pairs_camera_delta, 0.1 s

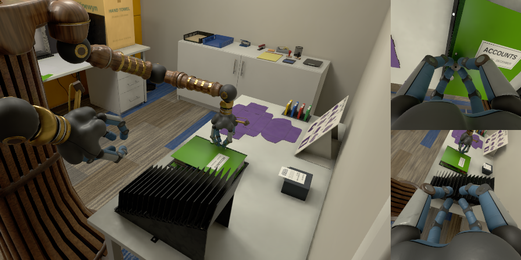R -212 34 732, 37 18 91, 65 65 -39, 28, tips 0 -23 178, 24 1 179, 0 24 179, -23 0 179. L 138 66 1429, -6 85 53, 45 49 -74, 20, tips 0 20 178, 20 0 178, 0 -20 178, -19 1 178. Base. Camera 896, 6 -85 -53

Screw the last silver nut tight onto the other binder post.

R: position x=+0 y=+0 z=+0 grip=-1 thumb thumb_x=+0 thumb_y=+0 thumb_z=+0 index index_x=+0 index_y=+0 index_z=+0 middle middle_x=+0 middle_y=+0 middle_z=+1 ring ring_x=+0 ring_y=+0 ring_z=+0 | L: position x=+7 y=+3 z=-1 grip=-15 thumb thumb_x=+0 thumb_y=-4 thumb_z=-2 index index_x=-8 index_y=+1 index_z=-4 middle middle_x=+1 middle_y=+6 middle_z=-3 ring ring_x=+7 ring_y=-1 ring_z=-3 | base forward=+0 left=+0 turn_left=+0.0
